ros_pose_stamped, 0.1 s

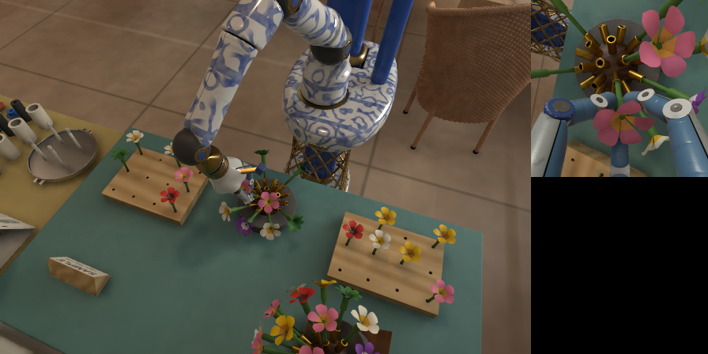R 466 -89 146, -31 28 -91, 91 -20 -37, 8, tips 0 -11 144, 11 7 145, -11 7 145. Base. Camera 899 139 867, -55 -22 -81, -36 93 -1
pose: {position: {x: 0.4665, y: -0.0887, z: 0.1457}, orientation: {x: -0.772, y: -0.598, z: 0.040, w: 0.212}}
gripper: {position: 0.0083}
thumb: {thumb_x: 0.0000, thumb_y: -0.0112, thumb_z: 0.1444}
index: {index_x: 0.0106, index_y: 0.0070, index_z: 0.1446}
middle: {middle_x: -0.0106, middle_y: 0.0067, middle_z: 0.1450}
base: {forward: 0.0000, left: 0.0000, turn_left: 0.000}

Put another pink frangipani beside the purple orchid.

pose: {position: {x: 0.4717, y: -0.0914, z: 0.1424}, orientation: {x: -0.772, y: -0.597, z: 0.039, w: 0.212}}
gripper: {position: 0.0074}
thumb: {thumb_x: 0.0000, thumb_y: -0.0122, thumb_z: 0.1444}
index: {index_x: 0.0116, index_y: 0.0070, index_z: 0.1446}
middle: {middle_x: -0.0116, middle_y: 0.0067, middle_z: 0.1450}
base: {forward: 0.0000, left: 0.0001, turn_left: 0.000}
